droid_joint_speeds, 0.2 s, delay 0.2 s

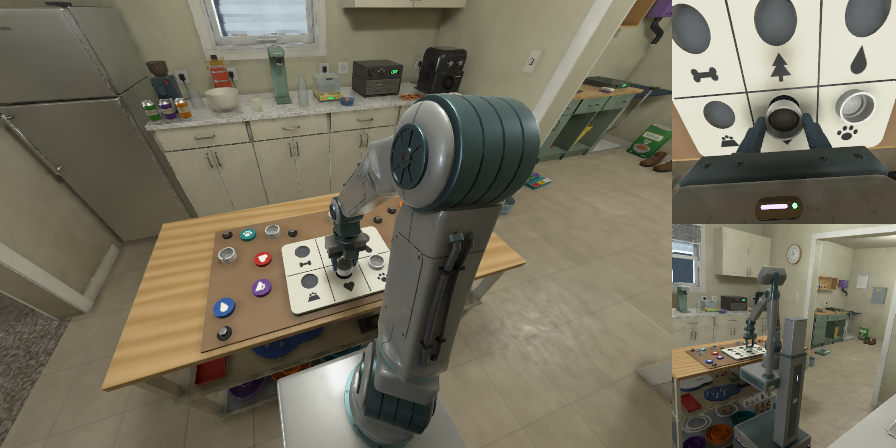R joints 33 10 30 134 -8 38 4, 398 -30 75, -1 1 -100, -2 -100 -1, 53. Torso joints 415. Base. Camera 2 125 651, 69 -22 -69, -30 -95 0

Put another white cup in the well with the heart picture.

[0.00, 0.00, 0.00, 0.01, 0.00, 0.00, 0.00, 0.61, 0.000, 0.000, 0.000, 0.00]
